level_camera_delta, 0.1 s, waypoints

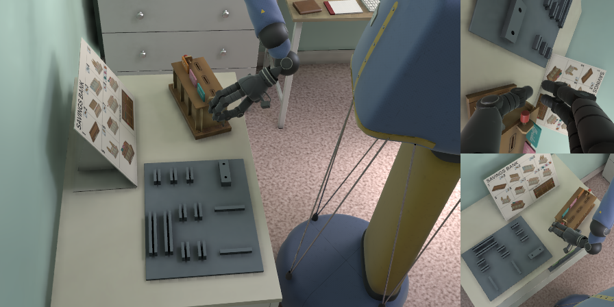R 34 1165 1269, -75 61 -26, -52 -79 -34, 14, tips 0 -19 176, 15 17 178, -15 18 178. Camera 2110, 4 73 69, 100 -6 0

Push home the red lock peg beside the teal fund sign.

R503507505504506508501t500500500i500500500m500500500
